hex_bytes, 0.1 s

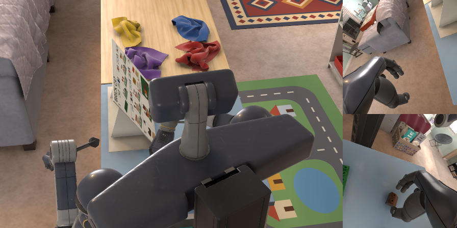R -36 1332 1214, -1 100 0, -38 0 -93, 43, tips 15 18 124, 24 76 125, 6 75 125, -10 40 66, -21 39 60. L -356 1175 1037, 0 100 0, 50 -1 -86, 43, tips 15 -18 124, 24 -76 125, 6 -75 125, -10 -41 66, -21 -39 60. Base. Camera 2138, -1 66 75, 100 1 0

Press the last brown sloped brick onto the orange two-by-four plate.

7F98078677FF7FF7C98DD8008008008008008008008008008008008008008008008008008008008008008BF800800800800800800800800800800800800800800800800800800
